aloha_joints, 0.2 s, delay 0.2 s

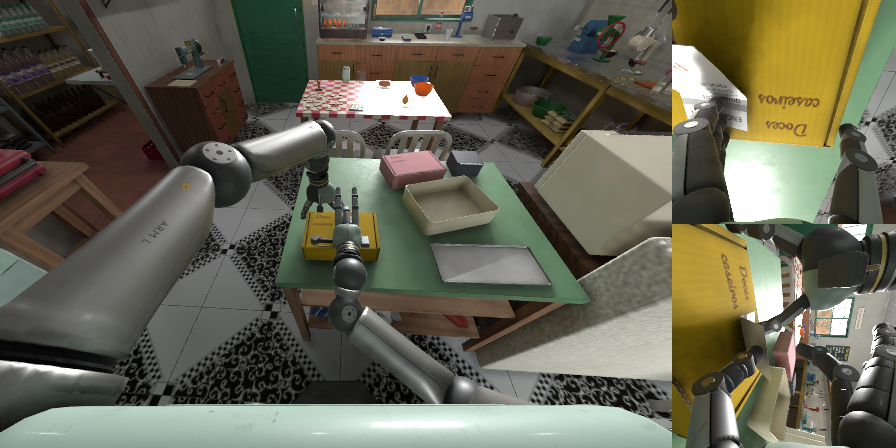R joints 10 6 -54 111 61 -35 -13, 599 -30 154, 97 0 -24, 24 1 97, 37, tips 0 -33 144, 23 97 134, 0 21 147, -23 97 134. L joints 92 -4 -116 38 -72 24 43, 675 42 85, 1 -6 -100, 5 100 -6, 126, tips 0 76 145, 23 -74 146, 0 -75 147, -23 -75 147. Torso joints 717. Base. Head 0 49. Camera 131 1 661, 66 0 -75, 0 -100 0
[1.601, -0.068, -2.028, 0.656, -1.252, 0.415, 0.743, 1.00, 0.000, 0.076, 0.145, 0.023, -0.074, 0.146, 0.000, -0.075, 0.147, -0.023, -0.075, 0.147, 0.166, 0.104, -0.937, 1.930, 1.061, -0.611, -0.234, 0.29, 0.000, -0.033, 0.144, 0.023, 0.097, 0.134, 0.000, 0.021, 0.147, -0.023, 0.097, 0.134, 0.717, 0.000, 0.000, 0.000, -0.002, 0.850]

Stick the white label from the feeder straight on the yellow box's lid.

[1.589, -0.106, -2.062, 0.615, -1.265, 0.420, 0.750, 1.00, 0.000, 0.075, 0.145, 0.023, -0.072, 0.147, 0.000, -0.072, 0.148, -0.023, -0.070, 0.148, 0.169, 0.133, -0.958, 1.939, 1.042, -0.497, -0.200, 0.24, 0.000, -0.027, 0.143, 0.023, 0.102, 0.130, 0.000, 0.022, 0.147, -0.023, 0.102, 0.129, 0.717, 0.000, 0.000, 0.000, 0.000, 0.849]
